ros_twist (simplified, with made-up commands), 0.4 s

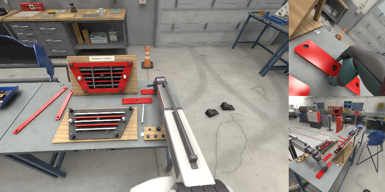R 840 29 6, 0 -1 -100, 100 -1 0, 30, tips 15 11 122, 15 79 123, 7 34 81, -9 30 74, -17 31 65. Base. Head -3 47. Camera 34 167 803, 68 -4 -73, -5 -100 0

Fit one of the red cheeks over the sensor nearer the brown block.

twist: {linear: {x: -0.062, y: 0.052, z: 0.180}, angular: {x: 0.00, y: 0.00, z: 0.24}}
gripper: {position: 0.014}
thumb: {thumb_x: 0.000, thumb_y: 0.000, thumb_z: 0.000}
index: {index_x: 0.000, index_y: 0.000, index_z: 0.000}
middle: {middle_x: 0.001, middle_y: -0.003, middle_z: -0.013}
ring: {ring_x: 0.001, ring_y: -0.003, ring_z: -0.011}
little: {little_x: 0.001, little_y: -0.002, little_z: -0.010}
cmd_vel: {linear: {x: 0.000, y: 0.000}, angular: {z: 0.000}}
head: {pan: 0.00, tilt: 0.00}
